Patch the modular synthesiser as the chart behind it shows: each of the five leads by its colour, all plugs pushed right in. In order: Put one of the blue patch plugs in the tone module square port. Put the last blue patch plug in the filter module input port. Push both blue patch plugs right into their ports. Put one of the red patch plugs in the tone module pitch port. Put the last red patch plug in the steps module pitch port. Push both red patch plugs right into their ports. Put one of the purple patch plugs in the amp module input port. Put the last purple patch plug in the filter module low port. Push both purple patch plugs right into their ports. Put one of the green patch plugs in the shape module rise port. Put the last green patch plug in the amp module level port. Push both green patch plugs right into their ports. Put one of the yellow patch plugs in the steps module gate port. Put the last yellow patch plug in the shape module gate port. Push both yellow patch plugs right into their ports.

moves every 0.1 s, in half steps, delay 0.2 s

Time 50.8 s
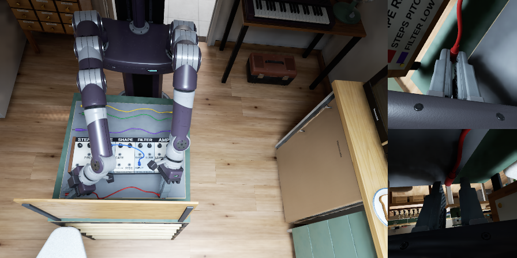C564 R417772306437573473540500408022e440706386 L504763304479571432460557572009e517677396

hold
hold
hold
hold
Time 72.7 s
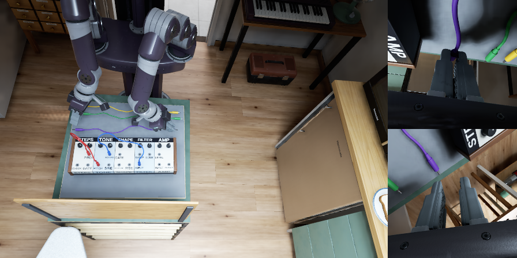C564 R417756373463587467486460409022e430647429 L511766374553585497501503600008e496661413

R499508503524492529500 L488496499474496525500
R499508503524494529500 L488498499475494527500
R499508503524494529500 L487498501477492528500
R499512503523494527500 L487498501480488529500
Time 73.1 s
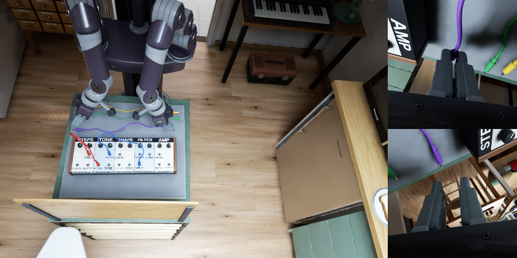C564 R416757373447582477501473404022e436652422 L509765374537591483498519598008e500655420

R499518503522494525500 L487496501481488530500
R499524503520496520500 L487498501485488531500
R499528503515498515500 L487498501488486532500
R499528503509498509500 L487498501490484533500
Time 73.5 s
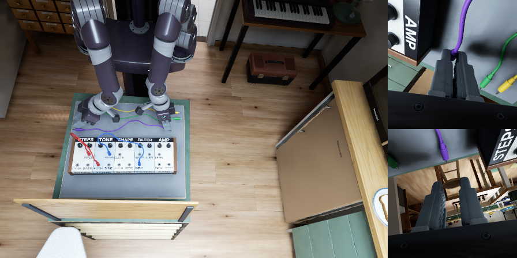C564 R416760373433573488509491401022e443659414 L506765374519594471486532594008e505651425

R499522503504500505500 L487498501493484534500
R501512502 L487498501496484535500
L489498500498482534500
L489498500499484531500
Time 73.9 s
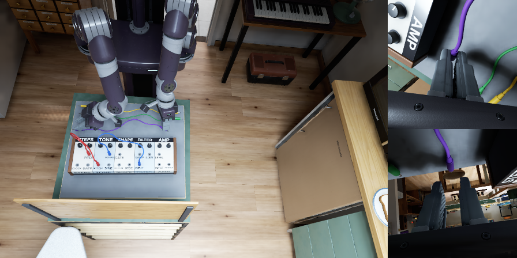C564 R416766373427568493510500400022e446666409 L503764373500594465468533589008e510650427

L489498500501486528500
R499498503 L492498501503490523500
L495498502505492515500
hold
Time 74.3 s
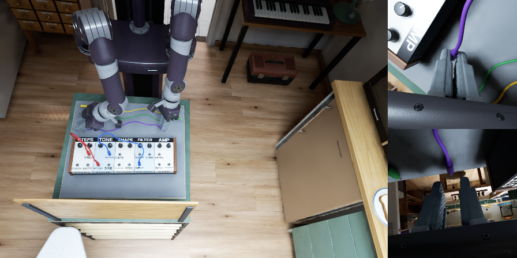C564 R416766373427568493510500400022e446666408 L501764373483592464452524584008e514649425

L496498502502498504500
hold
hold
L501500502
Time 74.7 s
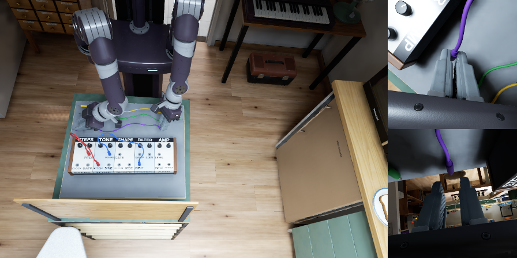C564 R416766373427568493510500400022e446666408 L501764373478591466447518583008e515649425

hold
hold
L499498503
hold
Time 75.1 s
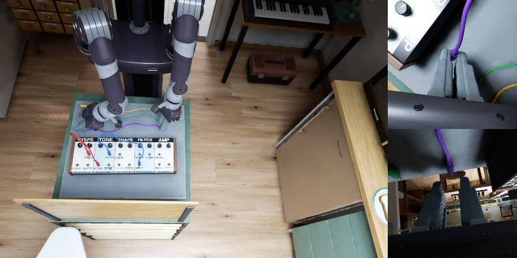C564 R416766373427568493510500400022e446666408 L501764373477591466447518583008e515649424

R497500503
L496498502
hold
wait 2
R494502501500502500500
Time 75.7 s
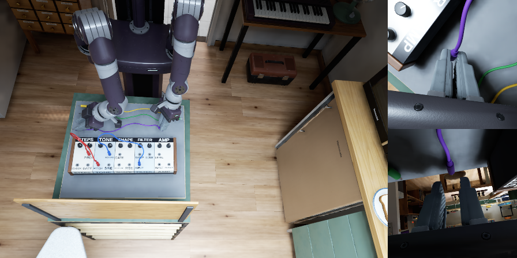C564 R416766374427568493510500400022e446666408 L500764373477591466447518583008e515649424

R487508499500506500500
R479518498500508500500
R478522499500508500500
R485524500500506500500
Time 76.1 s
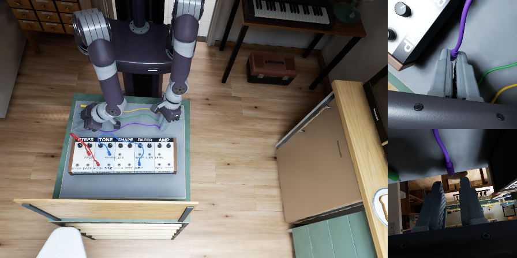C564 R414768373427568496506500400022e445668406 L500764373477591466447518583008e515649424

R492522501
R497518503
R499512503
R499512503
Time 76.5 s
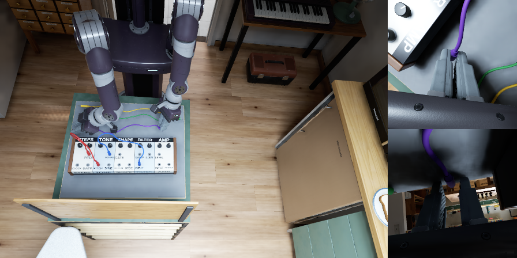C564 R412773373427568498503500400022e445671403 L500764373477591466447518583008e515649424

hold
hold
hold
hold
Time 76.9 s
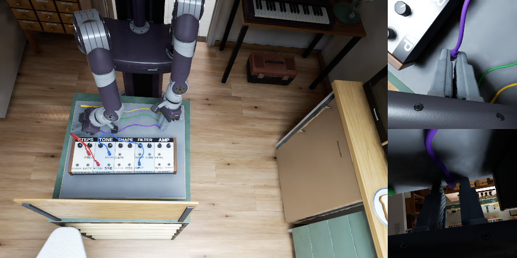C564 R412773373426567498503500400022e445672403 L500764374477591466447518583008e515649424

R508506503
R517500503
R514498502
R505498502
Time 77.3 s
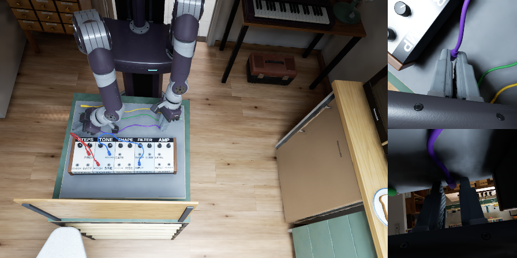C564 R414773373426568498503501400022e446672403 L500764373477591466447518583008e515650424

hold
hold
hold
R499500503500500500478
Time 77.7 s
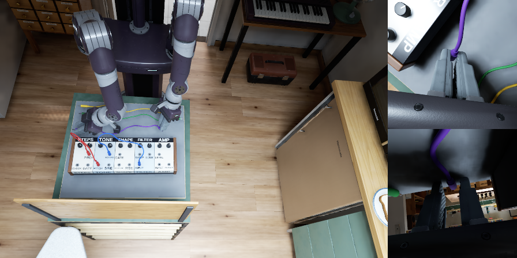C564 R415773373427568498503500400022e446671404 L500764373477591466447518583008e515649424

hold
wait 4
R500498500
R500490500
R499480503497500499500
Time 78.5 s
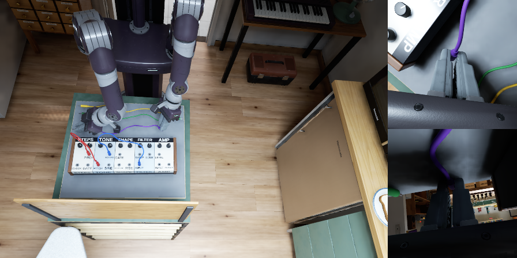C564 R415773373427568498503500400009e447671404 L500764373477591466447518583008e515649424

R499466503494500496500
R501452502488502492500
R503442501481504487500
R504440498475504483500 L501498502
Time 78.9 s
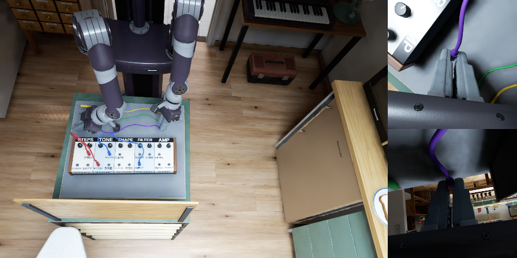C564 R415769373428569496504498400009e445668406 L500764373477591466447518583008e515649424

R504440498471504480500 L501494502498500501500
R504440498469504479500 L500488500496498502500
R506440499468504477500 L499480498495496504500
R508442499468504477500 L498470496494494507500
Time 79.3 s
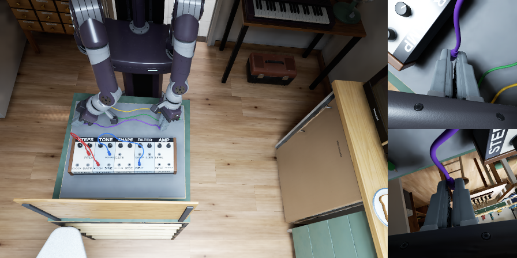C564 R415757373436575485500481402009e440656417 L500764373477591465447518583008e515649425

R510444498468504477500 L498464496493494510500
R510444498469504474500 L499460494493494510500
R512444497469504474500 L500458489491494510500
R515444495469502474500 L499458487491494509500
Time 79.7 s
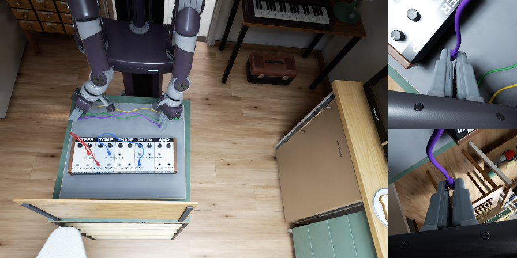C564 R417745372448579469493459409009e433646432 L500758373474589461443519580008e516647429

R519446494471502474500 L500462485491492509500
R523446492471500474500 L499462483491494510500e502494525
R529448491473500473500 L500464480491494510500e504496520
R536452488474498470500 L500466476493494510500e503498516
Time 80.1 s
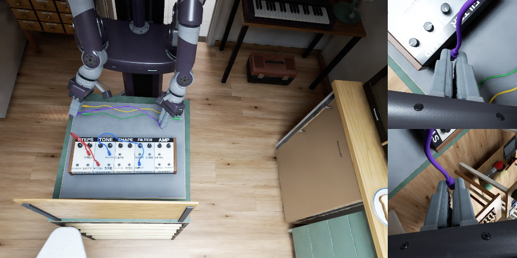C564 R420734371462579452481442420009e428641447 L500750370471584455438519576008e517644435

R548462485477494469500 L500468471493494510500
R557474481482492469500 L500472470493496510500
R568482476487490466500 L501478467495496509500
R576490475491490465500 L502482464497496508500
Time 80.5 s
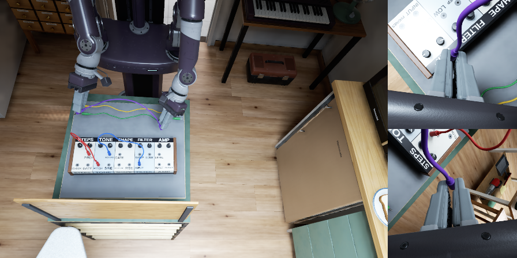C564 R429724367482574435468433433009e424640458 L500742364466579449433518572008e518644438

R582496472494488463500 L501486462497496508500
R584498471499488463500 L500490461498496510500
R583498474501488462500 L500492461498496510500
R584496471503488462500 L500494461500496509500
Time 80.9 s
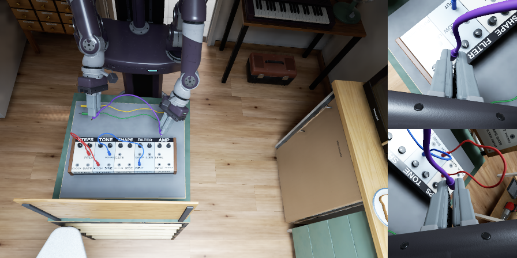C564 R443723362501572430458437435009e425640456 L500739358463576447431516570008e519645436

R584498471505488463500 L500496461500496509500
R583498474508488464500e517504449 L500498461500498509500e505514467
R581498475511486465500 L500500461499498507500
R579504476513486466500 L499506463501498508500
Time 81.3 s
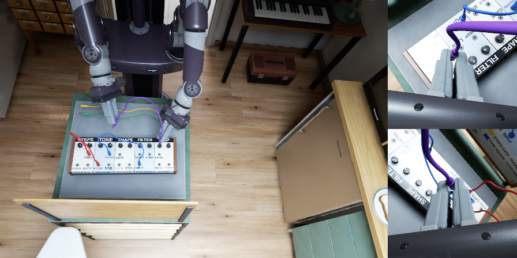C564 R461723356525570433448451430009e428641447 L500739349460574446428511569008e520647429

R575502476517488469500 L500504465503498507500
R566510481521490473500 L501510469505498506500
R553522485526492480500 L501518473504498505500
R537532490528492485500 L499524478504498505500
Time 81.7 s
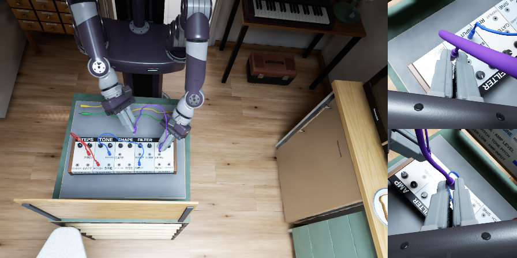C564 R479724350549567444444474421009e433645434 L500740340456573447427505568008e521652421

R523544492527494492500 L499528487503500503500
R515556495523498497500 L498528495503500503500
R512572497515500500500 L497524499
R513580499508500499500 L498518501
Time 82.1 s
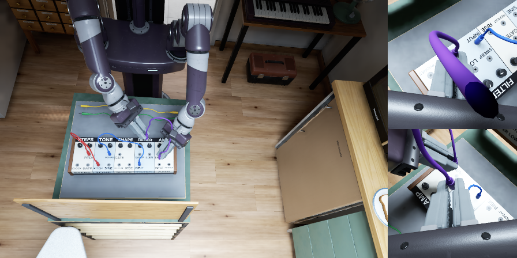C564 R486731347557571459447495416009e436651424 L501745335454573450426500568008e522656415

R508576499 L499512503
R502566499500500500500 L499508503
R498546501
R499528503
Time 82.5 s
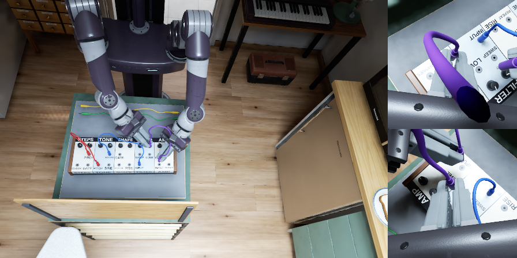C564 R489746346558573464447500415009e439656416 L500749335454573450426500567008e522658413

hold
R499502503
hold
hold
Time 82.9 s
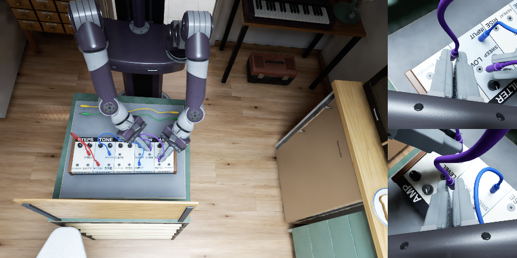C564 R489753346558573464447500415009e440659413 L500750335454573450426500567008e522658412

hold
R497504499499500498500 L501504502
R497510497 L501510502499500498500
R495516498498500496500 L501516502
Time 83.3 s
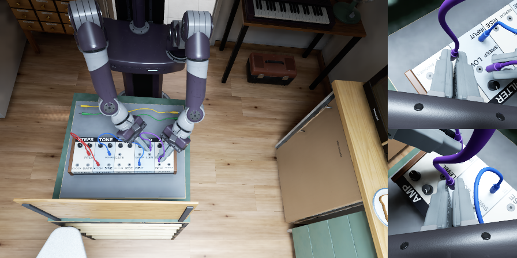C564 R489753346558573464447500415009e440660412 L501750335454573450426500567008e523658412

R495518498497500497500 L499520503
R496520500497500497500 L499518503
R498518501499500498500 L499516503
R499518503 L499518503
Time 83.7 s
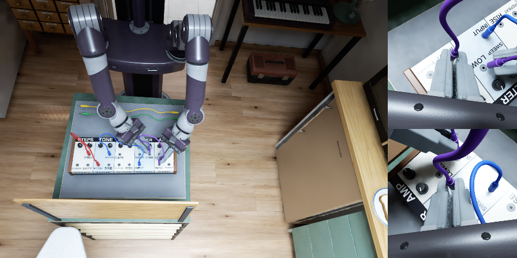C564 R488757345559571463447500415009e440662410 L501754335454573449426500567008e523660410

R499518503 L499518503
R499516503 L499514503
R498518501 L499514503
hold
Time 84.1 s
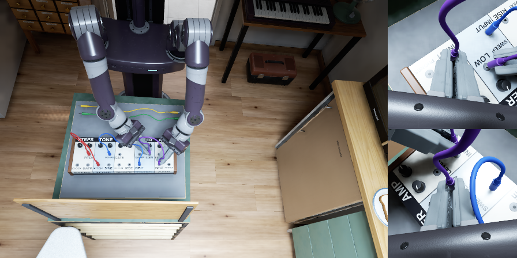C564 R488760346560571463447501415009e440664408 L501757335454573449426501567008e523662408

R498506501
hold
hold
R498504501 L499502503
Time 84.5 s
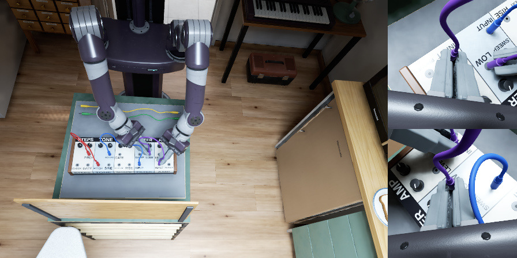C564 R488761346560570463447501415009e440665407 L501758335454572449426501567008e523663408

R498502501501500502510 L499500503502500499510
R498500501501500502506 L499500503502500499507
hold
hold
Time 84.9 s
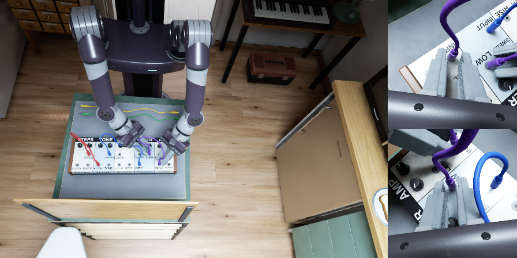C564 R488762345560571463447501415015e440665407 L501758335454573449426500567014e523663408

R500496504501500502500 L498494505502500499500
R502486505506500508500 L496486502506500495500
R503474503510500517500 L494476496512500488500
R503472501512500523500 L496474495516500486500
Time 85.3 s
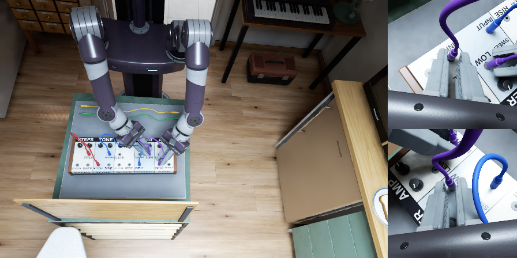C564 R488761346559572464447501415015e440665407 L501758335454574450426500567015e523662408

R502478499512500521500 L497478497514500487500
R500490500508500514500 L497488499509500491500
hold
hold
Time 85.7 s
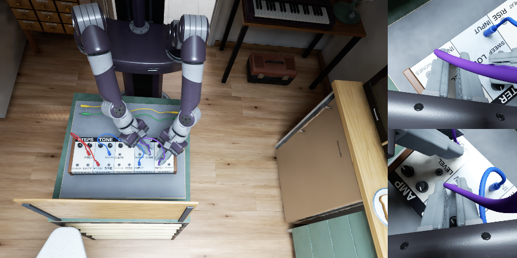C564 R489756345548582470447500415015e442662411 L500753334461582458426500567015e520660410

hold
R497498503500500500485 L499498503500500500485
hold
R498498501
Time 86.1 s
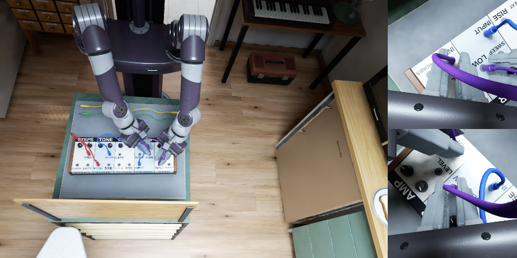C564 R489756345547583471447500415015e443662411 L500753334462583459426500567014e520660410

hold
L499500503
L501510502
L501520502
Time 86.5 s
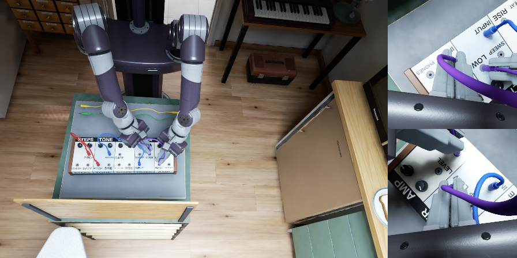C564 R489756345547583471447501415006e443662411 L500753334462583459426499567005e520660410

L500526504
L499524503
L500524504
R500500500
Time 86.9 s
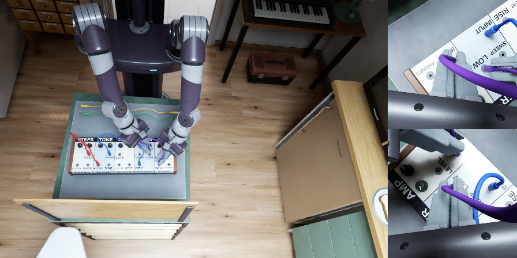C564 R489756345547583471447500415006e443662411 L500755334461582458426500567005e520661409

R500508500
R500520500
R500526500 L500516504
R500528500 L500510504
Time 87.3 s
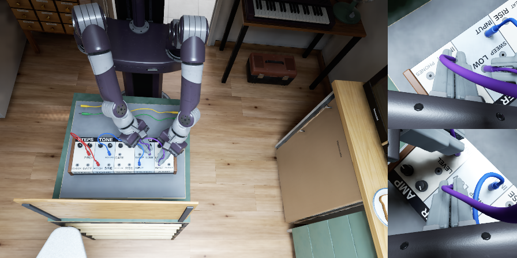C564 R488756345548583470447500415006e443662410 L500755334461582457426501567005e520661409

R499526503 L500508504
hold
hold
R497512503 L499504503
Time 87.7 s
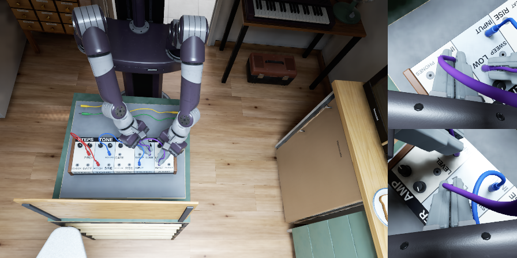C564 R489758345549582469447500415006e443663410 L500755334462582458426500567005e520661409

R496502502 L499500503
R498500501
R498500501501500502511 L499498503499500498511
hold
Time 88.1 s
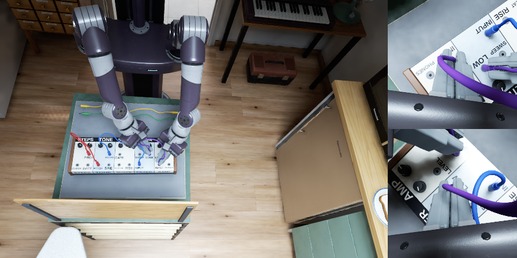C564 R489758345548583471447500415006e443663410 L500755334462583459426499567005e520661409

R499500503
hold
hold
R495492504 L502492505
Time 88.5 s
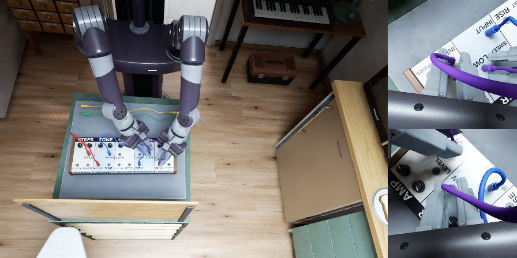C564 R488758345547583471447500415017e443663410 L500755334462583458426500567016e520660410

R491484509 L507484510
R482470513 L512470517
R475456518 L516458521
R471442519497500499500 L518442525498500501500
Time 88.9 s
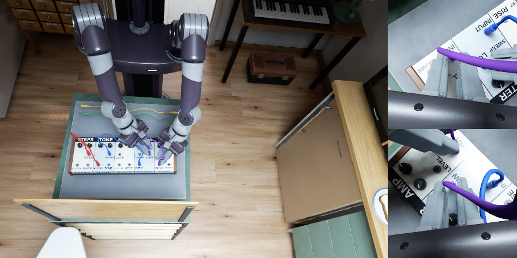C564 R487755346547583471447500415017e442660412 L501752336462583458426500567016e520658412

R473430519493500499500 L517430523494500501500
R477420517488500499500 L514418518488500497500
R478416514482502499506 L509412516483500497506
R475418518476502500500 L506408513478498495500
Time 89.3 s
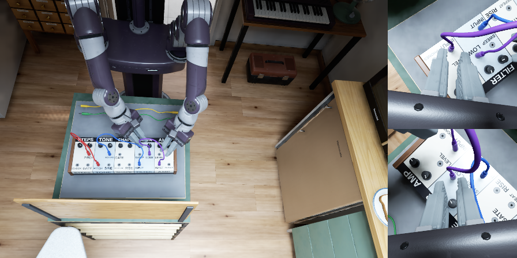C564 R482743349548581467447497415017e438654418 L505740339463581456426503567016e521653419

R470426522473502503500 L504412514474498492500
R461442526472504510500 L504426520473498488500
R452458530472506515500 L508444527473498484500
R447478534472506521500 L511466535477496477500
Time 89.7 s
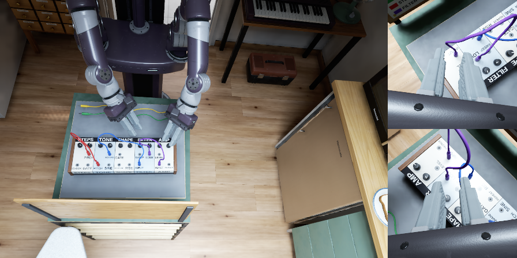C564 R475726353545574451446479419023e431644436 L507720343468573440426520564022e519644438

R444490536475506527500 L514484542480494474500
R443498539478506529500 L513496544483496471500
R443502539482506532500 L515500544487496466500
R443504539485506535500 L516500545491496465500
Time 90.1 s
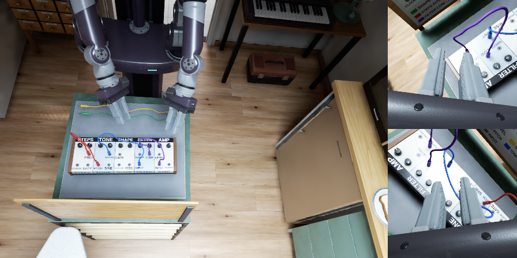C564 R466722359533571437448458426023e428641447 L509715350480568429428539558022e518641448

R442504537488506536500 L515500544493496464500
R440506538491506539500 L515502544497498464500
R443504539496506539500 L515502544503498463500
R445504538498506540500 L515504544509500461500
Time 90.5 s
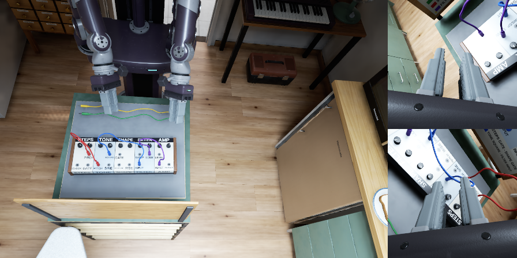C564 R452722368511569428460437434023e424639459 L512715359501564423441562552022e517639460

R446504537503504540500 L512508541512500464500
R446504535507504541500 L512516536517500469500
R447502534509506540500 L510524533522500471500
R449504534513506538500 L509540529527500473500
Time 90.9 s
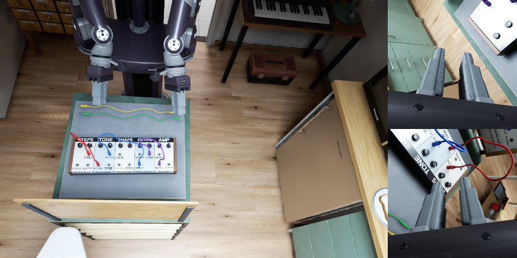C564 R441723376489569429477429434023e422639464 L515717368518567428459572556022e517639465

R450508531519506538500 L507552525531500475500
R456512528524508533500 L506564519535500480500
R461518526527508532500 L505572515536500482500
R466528522529508531500 L504578514535500485500
